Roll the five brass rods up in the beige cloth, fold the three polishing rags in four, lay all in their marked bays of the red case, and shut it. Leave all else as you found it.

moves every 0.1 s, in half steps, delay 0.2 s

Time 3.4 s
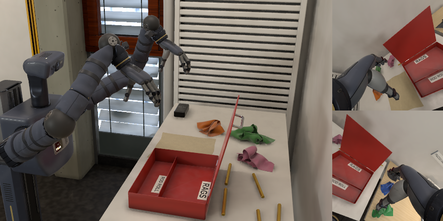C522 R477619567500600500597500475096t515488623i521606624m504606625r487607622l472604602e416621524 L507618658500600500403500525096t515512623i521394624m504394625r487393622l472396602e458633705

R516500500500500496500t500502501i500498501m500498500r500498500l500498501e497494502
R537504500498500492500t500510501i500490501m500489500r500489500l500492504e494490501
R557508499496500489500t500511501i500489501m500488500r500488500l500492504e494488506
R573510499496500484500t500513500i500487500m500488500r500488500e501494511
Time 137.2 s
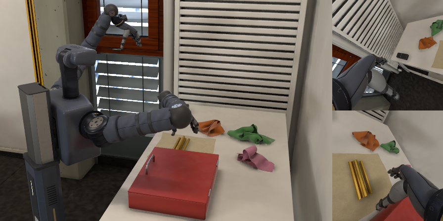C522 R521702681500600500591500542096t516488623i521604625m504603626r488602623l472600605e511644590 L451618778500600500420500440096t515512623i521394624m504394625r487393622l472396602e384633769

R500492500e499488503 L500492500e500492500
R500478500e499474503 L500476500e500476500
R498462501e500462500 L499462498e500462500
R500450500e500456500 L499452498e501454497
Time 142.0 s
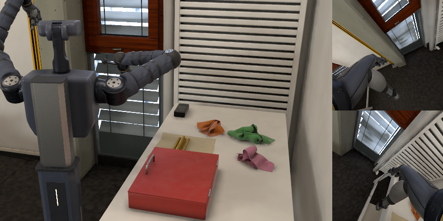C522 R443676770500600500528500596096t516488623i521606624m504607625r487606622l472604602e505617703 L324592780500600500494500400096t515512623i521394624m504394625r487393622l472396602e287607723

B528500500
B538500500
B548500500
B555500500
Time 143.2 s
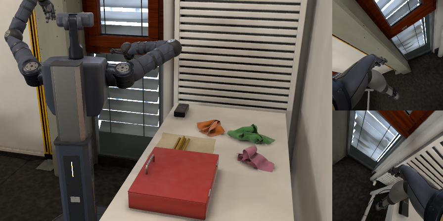C522 R447676832500600500528500596096t516488623i521606624m504607625r487606622l472604602e509617761 L328592842500600499494499400096t515512623i521394624m504394625r487393622l472396602e291607781

B530500500
B518500500
B507500500
B501500497
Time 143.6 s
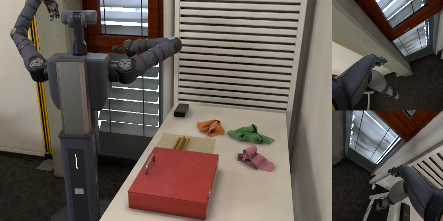C522 R448676848500600500528500596096t516488623i521606624m504607625r487606622l472604602e510617779 L329592858500600499494499400096t515512623i521394624m504394625r487393622l472396602e292607799

B500500492
B500500486
B499500480
R504502502 L503502505 B499500474
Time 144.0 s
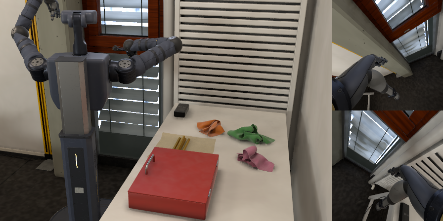C522 R450676847500600500529500596096t516488623i521606624m504607625r487606622l472604602e510617780 L330591858500600500492500400096t515512623i521394624m504394625r487393622l472396602e293607802

B500500468
L502498496 B500500462
B500500457
L503500501 B500500453
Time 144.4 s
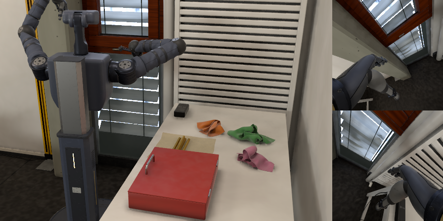C522 R461676841500600500537500593096t516488623i521606624m504607625r487606622l472604602e515617771 L343592864500600500484500401096t515512623i521394624m504394625r487393622l472396602e299607809

B500500449
R502500499 B500500444
B500500439
R501500497 B500500435
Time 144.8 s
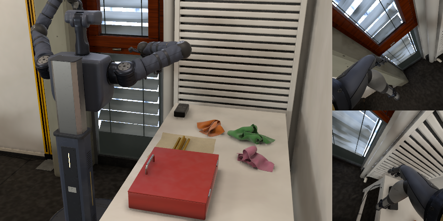C522 R479676830500600500551500586096t516488623i521606624m504607625r487606622l472604602e521617752 L366592869500600500469499405096t515512623i521394624m504394625r487393622l472396602e313607821

L502500499 B500500432
L502500499 B500500428
B500500425
B500500423
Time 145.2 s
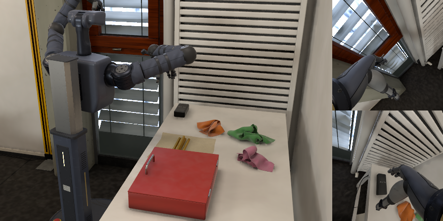C522 R499676809500600500567500574096t516488623i521606624m504607625r487606622l472604602e525617725 L397592871500600500450500413096t515512623i521394624m504394625r487393622l472396602e335607834

R501498497 B500500421
B500500419
B500500417
B500500416
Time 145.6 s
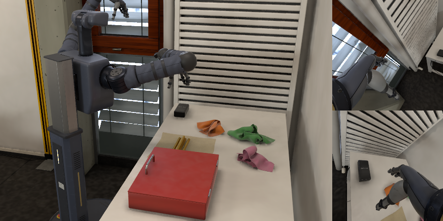C522 R518676780500600500583500556096t516488623i521606624m504607625r487606622l472604602e523617693 L433592865500600500431499428096t515512623i521394624m504394625r487393622l472396602e364607844

B500500416
B500500416
B500500415
B500500416
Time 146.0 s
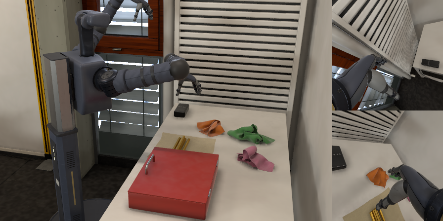C522 R530676746500600500594500533096t516488623i521606624m504607625r487606622l472604602e512617660 L469592849499600500415499448096t515512623i521394624m504394625r487393622l472396602e397607847

B500500417
B500500419
B500500421
B500500424
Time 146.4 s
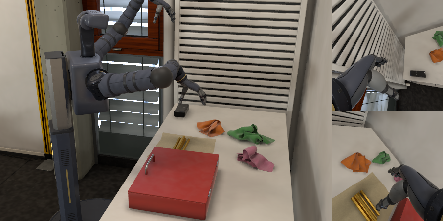C522 R532676709500600500600500508096t516488623i521606624m504607625r487606622l472604602e493617631 L500592825499600500404499471096t515512623i521394624m504394625r487393622l472396602e430607841

B500500426
B500500429
B500500432
B500500436
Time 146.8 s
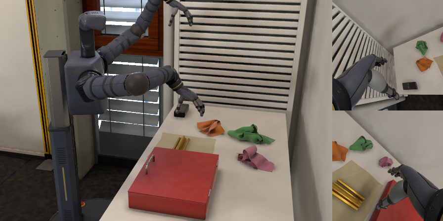C522 R526676676500600500599500484096t516488623i521606624m504607625r487606622l472604602e470617609 L521592796499600500400499494096t515512623i521394624m504394625r487393622l472396602e457607828

B500500440
R499500503 B500500445
B500500450
B500500454
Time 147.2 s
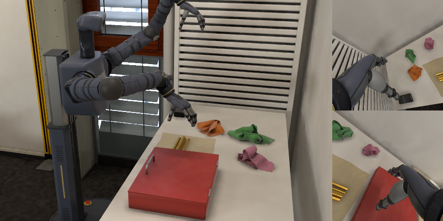C522 R515676651500600500594500466096t516488623i521606624m504607625r487606622l472604602e446617595 L534592769499600500401499513096t515512623i521394624m504394625r487393622l472396602e478607812

L499500503 B500500459
B500500464
R501500502 B500500470
B500500476
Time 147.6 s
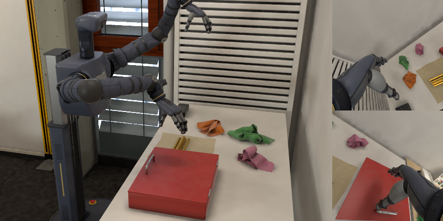C522 R505676635500600500588500453096t516488623i521606624m504607625r487606622l472604602e428617589 L540592749500600500404500527096t515512623i521394624m504394625r487393622l472396602e490607799

L499500503 B500500482
B500500487
R501498502 L499500503 B500500493
hold
